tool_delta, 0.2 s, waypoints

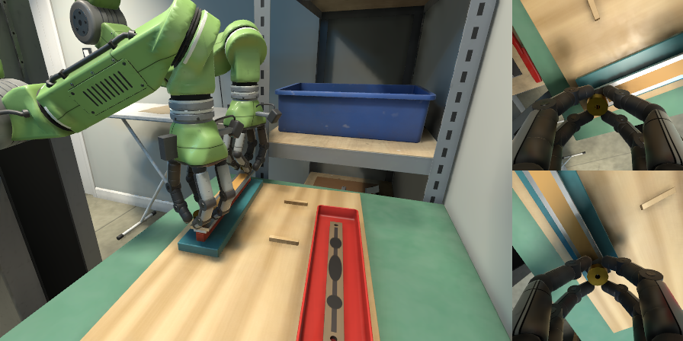R -88 225 386, 0 100 0, 74 0 -67, 11, tips 19 -14 146, 18 13 146, -18 12 146, -18 -12 146. L -25 226 607, 0 100 0, -66 0 -75, 10, tips 19 14 146, 18 -12 146, -18 -12 146, -18 13 146. Base. Camera 297, 0 37 93, 100 1 0

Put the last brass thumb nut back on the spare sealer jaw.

R500500500500500467514t500495501i500509501m500508501r500490501 L499499500500500468516t499506501i500491501m500490502r500509501 B500500500
